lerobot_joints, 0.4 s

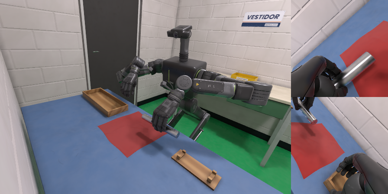R joints 75 36 -47 129 52 -97 47, 472 -89 907, 10 4 -99, 91 41 10, 42, tips 15 18 124, 21 75 125, 4 75 126, -12 76 122, -28 78 109. L joints 116 59 -100 114 64 -67 60, 551 243 884, 4 0 -100, -100 2 -4, 15, tips 17 -31 124, 21 -62 125, 4 -60 125, -13 -61 122, -27 -62 109. Torso joints 163. Base. Camera 980 582 1266, -63 -66 -41, -74 67 7
{"right_j1.pos": 75.3, "right_j2.pos": 35.9, "right_j3.pos": -47.2, "right_j4.pos": 128.6, "right_j5.pos": 52.4, "right_j6.pos": -97.1, "right_j7.pos": 46.7, "right_grip.pos": 44, "right_thumb_x.pos": 15.1, "right_thumb_y.pos": 18.3, "right_thumb_z.pos": 124.1, "right_index_x.pos": 21.0, "right_index_y.pos": 75.4, "right_index_z.pos": 125.3, "right_middle_x.pos": 4.0, "right_middle_y.pos": 75.4, "right_middle_z.pos": 125.8, "right_ring_x.pos": -12.4, "right_ring_y.pos": 76.1, "right_ring_z.pos": 121.7, "right_little_x.pos": -27.7, "right_little_y.pos": 77.9, "right_little_z.pos": 109.4, "left_j1.pos": 115.9, "left_j2.pos": 59.2, "left_j3.pos": -99.9, "left_j4.pos": 114.5, "left_j5.pos": 64.4, "left_j6.pos": -67.3, "left_j7.pos": 60.5, "left_grip.pos": 16, "left_thumb_x.pos": 17.3, "left_thumb_y.pos": -30.7, "left_thumb_z.pos": 123.9, "left_index_x.pos": 20.8, "left_index_y.pos": -61.7, "left_index_z.pos": 125.2, "left_middle_x.pos": 3.9, "left_middle_y.pos": -60.1, "left_middle_z.pos": 125.2, "left_ring_x.pos": -12.8, "left_ring_y.pos": -61.2, "left_ring_z.pos": 121.6, "left_little_x.pos": -27.5, "left_little_y.pos": -62.2, "left_little_z.pos": 109.1, "t1.pos": 163.2, "forward.pos": 0.0, "left.pos": 0.0, "turn_left.pos": 0.0}

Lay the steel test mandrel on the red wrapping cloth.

{"right_j1.pos": 75.3, "right_j2.pos": 35.9, "right_j3.pos": -47.2, "right_j4.pos": 128.7, "right_j5.pos": 52.3, "right_j6.pos": -97.1, "right_j7.pos": 46.8, "right_grip.pos": 44, "right_thumb_x.pos": 14.6, "right_thumb_y.pos": 18.3, "right_thumb_z.pos": 123.9, "right_index_x.pos": 21.0, "right_index_y.pos": 75.8, "right_index_z.pos": 125.0, "right_middle_x.pos": 4.0, "right_middle_y.pos": 75.3, "right_middle_z.pos": 125.9, "right_ring_x.pos": -12.5, "right_ring_y.pos": 75.9, "right_ring_z.pos": 121.7, "right_little_x.pos": -27.6, "right_little_y.pos": 78.0, "right_little_z.pos": 109.4, "left_j1.pos": 115.2, "left_j2.pos": 42.7, "left_j3.pos": -99.3, "left_j4.pos": 112.7, "left_j5.pos": 62.8, "left_j6.pos": -72.6, "left_j7.pos": 73.1, "left_grip.pos": 1, "left_thumb_x.pos": 14.1, "left_thumb_y.pos": -58.6, "left_thumb_z.pos": 112.9, "left_index_x.pos": 20.2, "left_index_y.pos": -45.1, "left_index_z.pos": 119.0, "left_middle_x.pos": 4.2, "left_middle_y.pos": -52.2, "left_middle_z.pos": 121.1, "left_ring_x.pos": -11.9, "left_ring_y.pos": -56.2, "left_ring_z.pos": 119.7, "left_little_x.pos": -26.8, "left_little_y.pos": -60.6, "left_little_z.pos": 108.6, "t1.pos": 163.7, "forward.pos": 0.0, "left.pos": 0.0, "turn_left.pos": 0.0}
